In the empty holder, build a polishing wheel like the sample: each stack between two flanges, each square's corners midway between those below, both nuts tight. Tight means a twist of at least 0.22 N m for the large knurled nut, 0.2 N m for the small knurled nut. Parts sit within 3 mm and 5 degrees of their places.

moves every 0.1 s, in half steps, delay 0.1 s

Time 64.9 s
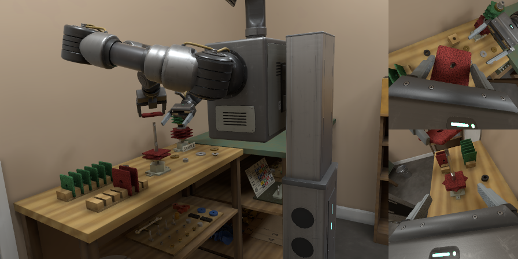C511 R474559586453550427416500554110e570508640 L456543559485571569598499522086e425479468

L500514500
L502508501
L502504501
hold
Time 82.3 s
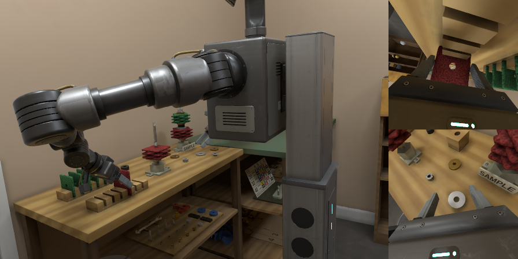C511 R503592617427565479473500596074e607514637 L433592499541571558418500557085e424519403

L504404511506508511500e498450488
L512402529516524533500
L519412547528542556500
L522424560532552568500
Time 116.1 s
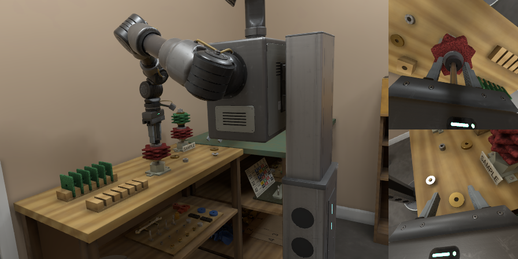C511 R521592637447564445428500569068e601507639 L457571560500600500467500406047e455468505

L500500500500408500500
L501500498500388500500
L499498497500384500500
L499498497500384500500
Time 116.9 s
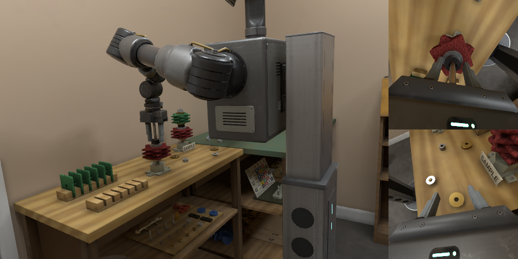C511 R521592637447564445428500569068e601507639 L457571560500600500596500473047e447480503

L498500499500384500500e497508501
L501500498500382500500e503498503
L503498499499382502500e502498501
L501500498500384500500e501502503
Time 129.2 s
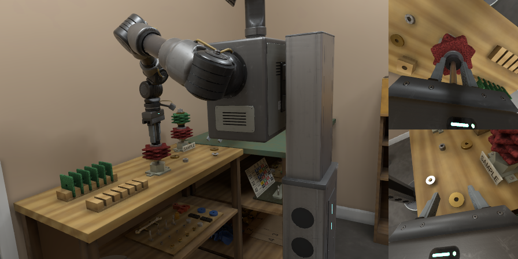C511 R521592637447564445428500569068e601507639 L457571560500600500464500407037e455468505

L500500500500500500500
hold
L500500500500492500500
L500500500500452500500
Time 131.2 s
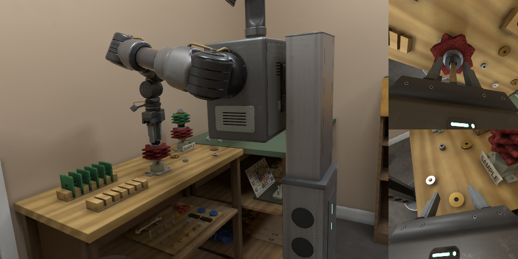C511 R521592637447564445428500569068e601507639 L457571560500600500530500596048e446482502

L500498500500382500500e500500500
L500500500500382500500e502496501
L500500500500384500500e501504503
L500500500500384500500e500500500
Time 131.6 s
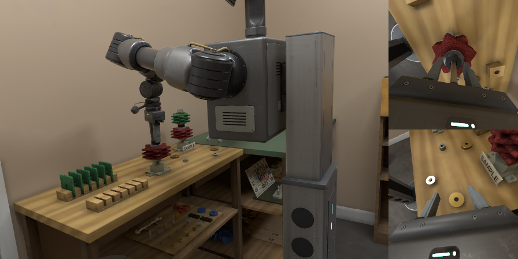C511 R521592637447564445428500569068e601507639 L457571560500600500437500578048e447482503

L499500497500382500500e500500500
L501498498500384500500e500500500
L500500500501384498500e500498500
L500500500500382500500
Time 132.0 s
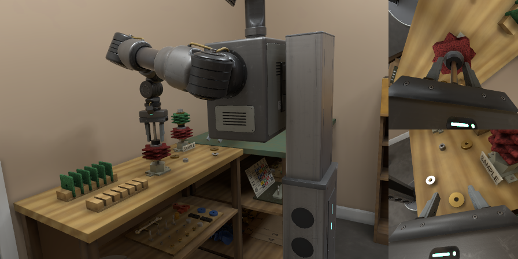C511 R521592637447564445428500569068e601507639 L457571560500600500401500513048e447482503

L500500500500390500460e494512498
L498500499500432500460
L498498499500474500460
L501500498500496500463
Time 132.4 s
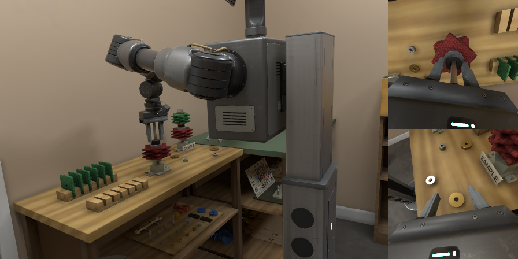C511 R521592637447564445428500569068e601507639 L457571560500600500418500443037e446483503

L501500498500508500500
L501500498500550500500
L500500500500594500500
L502500501500614500500
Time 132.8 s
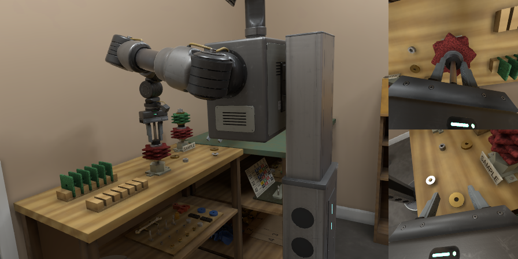C511 R521592637447564445428500569068e601507639 L457571560500600500411500455037e446482502

L502500501500616500500e515470504
L503500499500616500500
L501500498500616500500
L501498498500616500500
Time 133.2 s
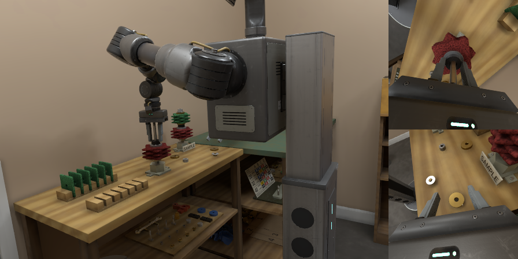C511 R521592637447564445428500569068e601507639 L457571560500600500408500538037e449477503

L500498500500616500500e522470505
L500498500500616500500e515480504
L500498500500618500500e506494502
L502498501500618500500e502498501
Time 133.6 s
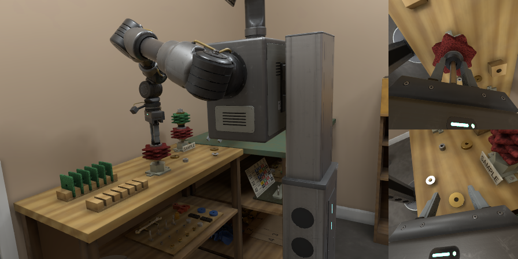C511 R521592637447564445428500569068e601507639 L457571560500600500481500598037e452472504

L503498499502616501500e503494499
L503498499502616501500e499498497
L502498501500618500500e500500500
L503498499501620498500e498500499
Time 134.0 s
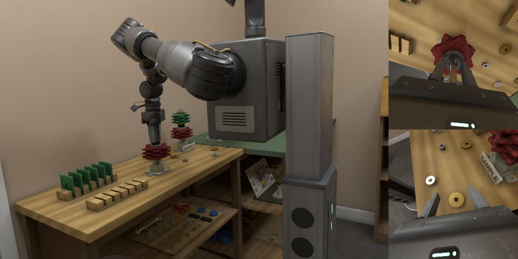C511 R521592637447564445428500569068e601507639 L457571560500600500562500579038e452471504

L500498500501622498500e498500499
L501500503500620500500e498502499
L502500501500620500500e502500501
L503500499500618500500e503496499
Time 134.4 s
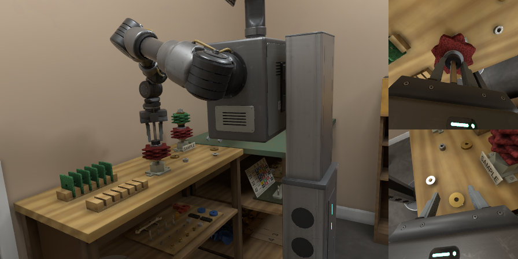C511 R521592637447564445428500569068e601507639 L457571560500600500599500513037e452472504

L503500499500620500500e498500499
L503500499501620498500e498500499
L503500499499620497500e502498501
L501500498500620500500e500500500
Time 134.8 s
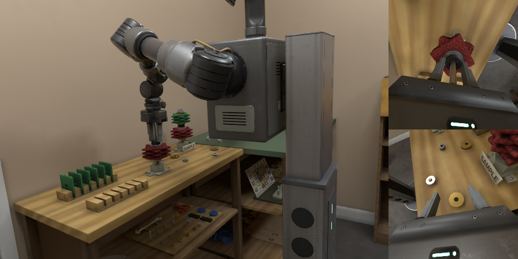C511 R521592637447564445428500569068e601507639 L457571560500600500574500432037e452471504

L501500498500622500500
L501500498500620500500
L500500500500610500500
L500500500500570500500
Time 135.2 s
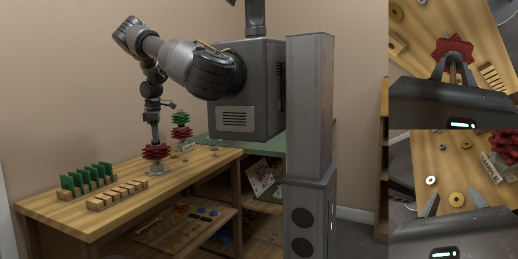C511 R521592637447564445428500569068e601507639 L457571560500600500495500400037e454469504

L500500500500526500500
hold
hold
L500500500500500500510
hold
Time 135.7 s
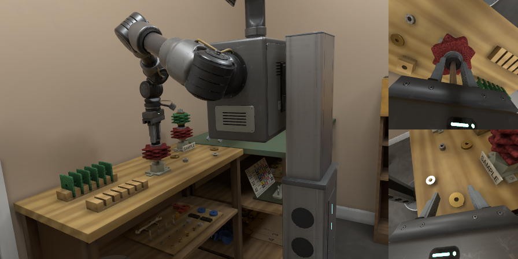C511 R521592637447564445428500569068e601507639 L457571560500600500465500406037e456467505

hold
hold
L498500499500492500500
L498500499500452500500
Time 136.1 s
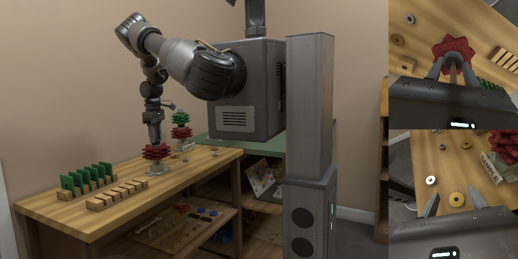C511 R521592637447564445428500569068e601507639 L457571560500600500465500407047e456467505

L500498500500408500500
L500500500500386500500
L498500499500384500500
L498500499500382500500
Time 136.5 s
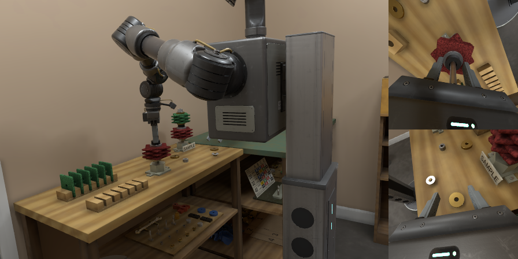C511 R521592637447564445428500569068e601507639 L457571560500600500520500402047e453471504

L501500498500382500500
L501500498500384500500
L500500500500384500500
L500500500500382500500
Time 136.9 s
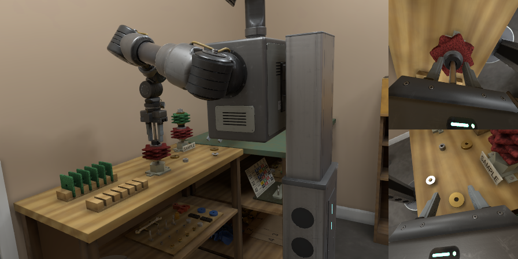C511 R521592637447564445428500569068e601507639 L457571560500600500593500463047e448479503

L500500500500390500460
L500500500500432500460
L501500498500476500460
L501500498500498500460
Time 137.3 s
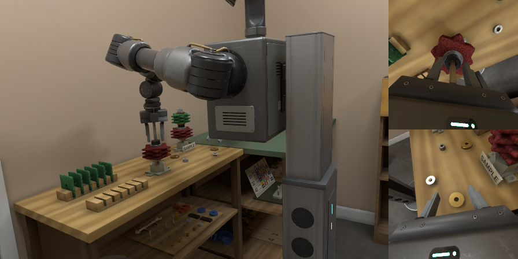C511 R521592637447564445428500569068e601507639 L457571560500600500597500525042e446483503

L502500501500500500490
L502500501500500500490
L503500499500510500490
L501500498500550500500
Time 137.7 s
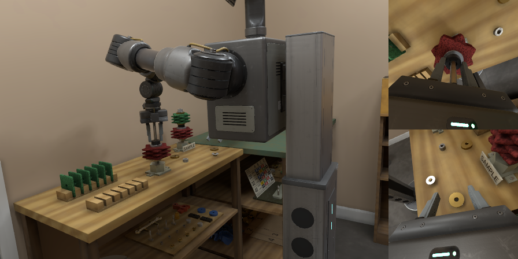C511 R521592637447564445428500569068e601507639 L457571560500600500597500526037e446483503

L503500499500594500500
L502500501500616500500
L502500501500620500500
L502500501500618500500e520466504
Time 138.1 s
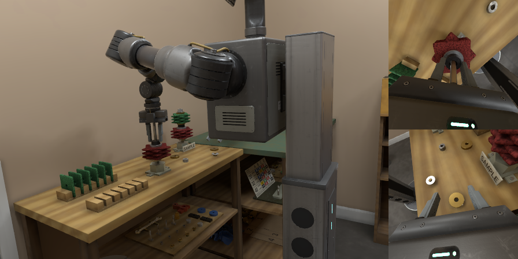C511 R521592637447564445428500569068e601507639 L457571560500600500591500459036e448478503

L502500501500618500500
L501498498500622500500
L501498498500620500500
L499498497500622500500
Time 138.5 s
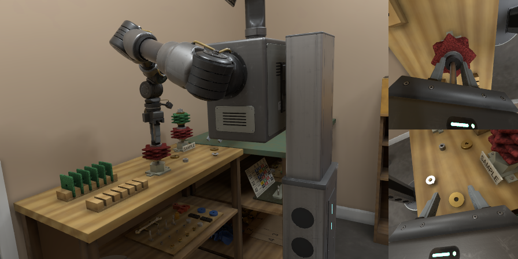C511 R522592637447564445428500569068e601507639 L457571560500600500539500408038e452473504

L498498499500614500500
L500498500500570500500
L502498501500528500500
hold
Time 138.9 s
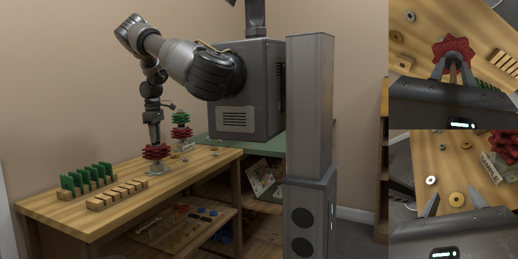C511 R521592637447564445428500569068e601507639 L457571560500600500467500406038e456468505

hold
R500524500 L500500500500500500518
R500548500 L500496500500500500540
R500548500 L500484500500500500540
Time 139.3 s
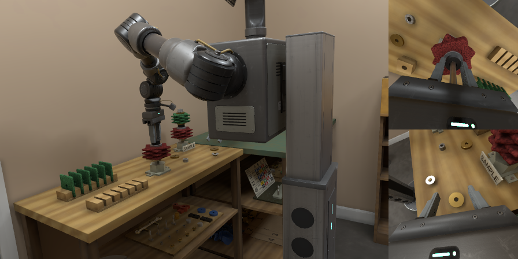C511 R521594637447564445428500569068e600508639 L457571560500600500465500406037e456468505

R500532500 L496466498500498500540
R500518500 L483444484503484499540
R498510499502502501472 L467434471503464497535
R499506497 L454450461506436492500
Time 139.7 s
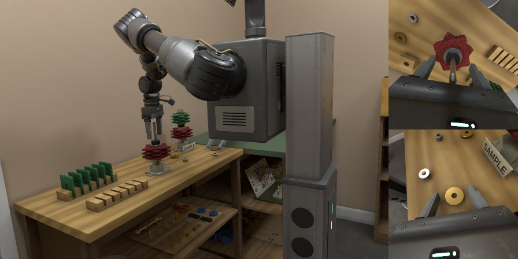C511 R521602637447564444428500569068e597512639 L456564559500600501469501405088e455463501

L446474453507414488500
L444492454508406486500
L444498454506404485500
R500500500 L444500452503404482500
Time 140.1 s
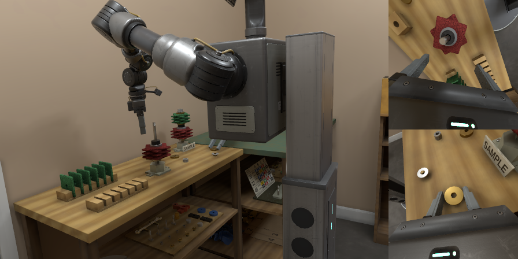C511 R521603637446564445428500570045e597513639 L445557550505600508526506404110e442462486

L444502452502404479500
L444506452501406477500
L442506453500406476500e457530423
L444508454498406475500
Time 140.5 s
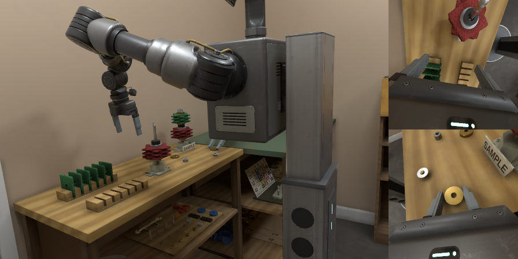C511 R521603637446564445428500570045e597513639 L431557538513598517588497453110e427470464

L444510452497406472500
L444512452496408470500
L442512453495408467500
L442514453493410466500
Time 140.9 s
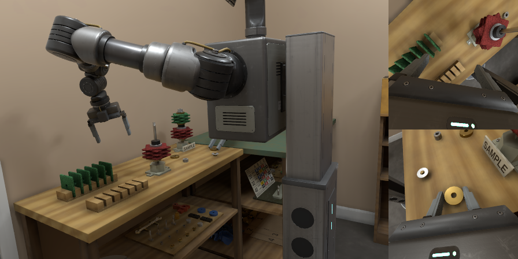C511 R521603637446564445428500570045e597513639 L419560528519595526595476521110e420479449

L444514454491410466500
L444516454490412463500
L445518455489412460500
L445520455488414458500
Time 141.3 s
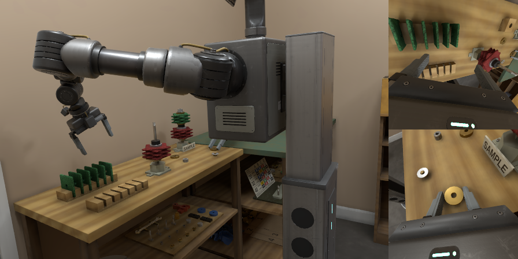C511 R521603637446564445428500570045e597513639 L407563518524591534551458575110e418489437

L445520455486416457500e495532467
L446522457484418456500
L448522458483418453500
L450526459484418452500
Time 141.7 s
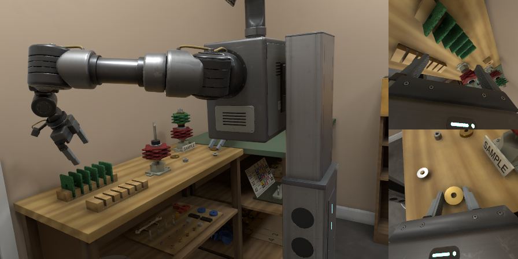C511 R521603637446564445428500570045e597513639 L396567509529587541490460591110e417494433

L449532461482422451500
L452540464481428453500
L457548468483438458500e501534544
L473546482490462474500e501526533
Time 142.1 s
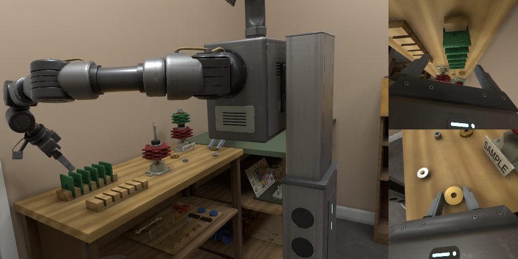C511 R521603637446564445428500570045e597513639 L385574500533581548430487570110e416503436

L489538495496484489500e503522519
L499528502e501518507
L501516503500500500500
L503508503
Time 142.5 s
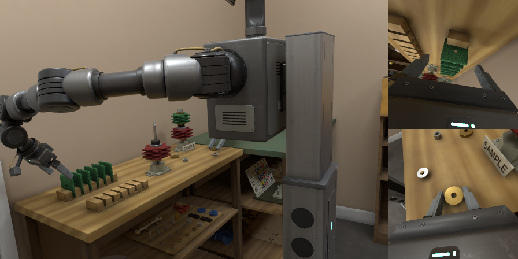C511 R521603637446564445428500570045e597512639 L382582498535579551417500556110e417508441

hold
hold
hold
R499484497
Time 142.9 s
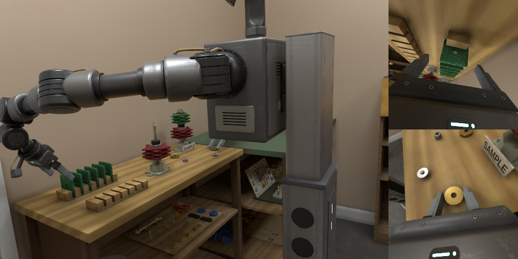C511 R521603637446564445428500570045e597513639 L382583499535579551418500557110e417509442

R492466492500498500500
R476440474500494500500
R460420457500490500500
R445410440501486498500 L499500497
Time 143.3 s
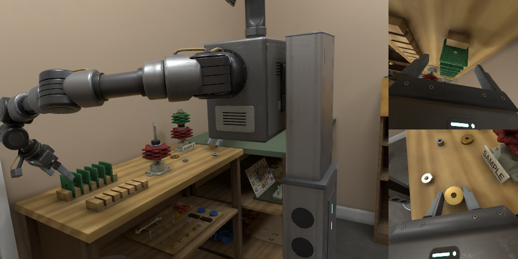C511 R519596634447564444427500568045e599509639 L382583499535579551418500557110e417509442

R435410428501482498500
R430416424501482498500
R427418421500482500500
R427424421500482500500
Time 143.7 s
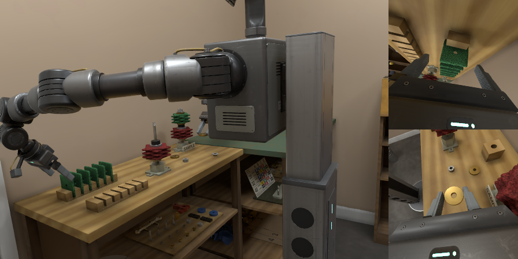C511 R504575618456566439419500558045e590500641 L382583499535579551418500557110e417509442

R428426419500482500500
R425428416500484500500
R425432416499484502500
R423434415497482501500e410464487
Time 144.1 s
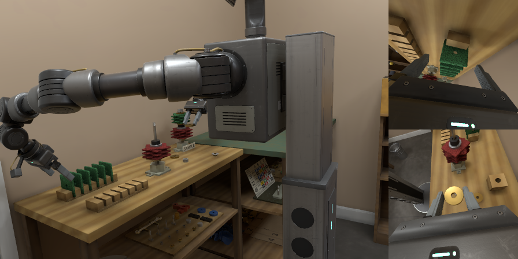C511 R490561602464566434413500549045e578495640 L382583499535579551418500557110e417508442

R424436413498482499500
R423440410500482500500
R421446410499484502500
R423454406497484503500
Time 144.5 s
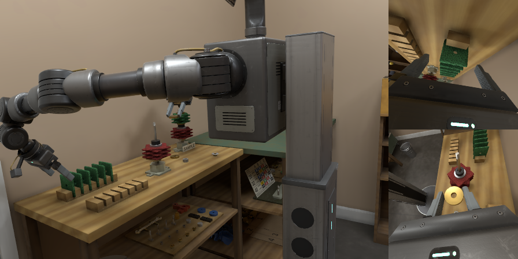C511 R471546580474566429406500535045e552486634 L382583499535579551418500557110e417508442

R427466407497484501500
R445492426497490501500
R466514446499494502500
R487522470
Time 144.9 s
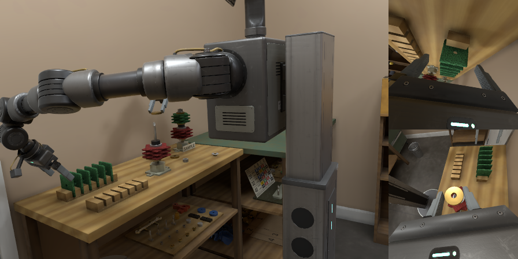C511 R458541564481565426403501526045e537485627 L382583498535579551418500557110e417508442

R498520488
R503514497
R503508499
hold
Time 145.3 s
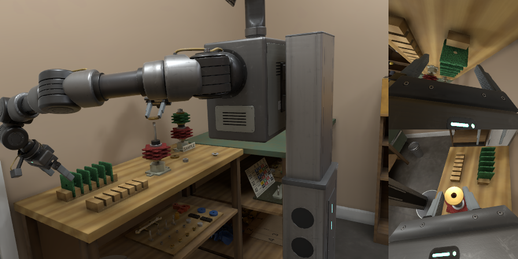C511 R456545560481564426403500525045e534488626 L382583499535579551418500557110e417508442

hold
hold
hold
hold
R502506496
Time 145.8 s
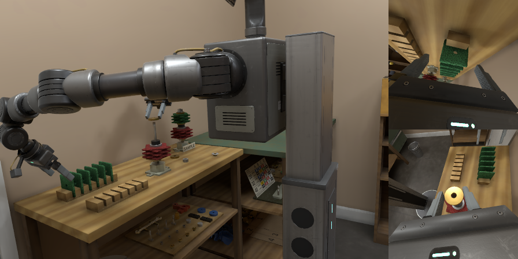C511 R456546559481564426403500525045e534488626 L382583499535579551418500557110e417508442

R501512494
R502512494
R501510498
R500512500
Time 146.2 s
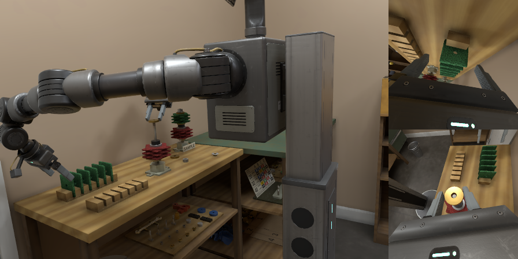C511 R457548558481564426403500525045e533489626 L382583499535579551418500557110e417509442

R500516500
R500524500
R500532500
R502546501
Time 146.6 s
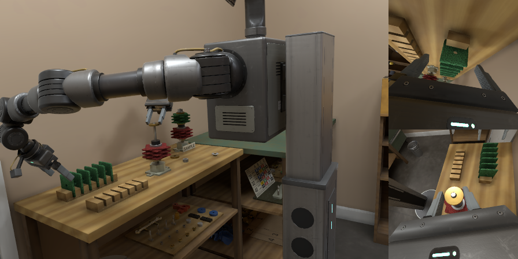C511 R456553558481564426403500525045e533492626 L382583499535579551418500557110e417509442

R502560501
R502556501e494526499
R500544500e492518494
R500528500
